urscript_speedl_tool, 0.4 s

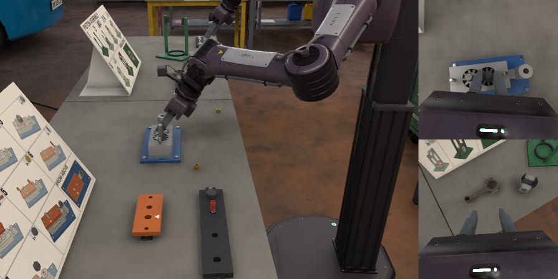R 7 376 1620, -50 84 22, 40 0 92, 45. L -134 509 1065, -56 82 9, 15 0 99, 22. Base. Camera 576, 0 46 89, 100 0 0

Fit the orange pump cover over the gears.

speedl(in_tool([0.000, 0.000, 0.001, 0.00, 0.00, 0.00]), a=5) # right
rq_move(151) # right
speedl(in_tool([0.045, -0.002, -0.064, 0.01, 0.00, -0.01]), a=5) # left
rq_move(203) # left
set_base([0.000, 0.000, 0.000])
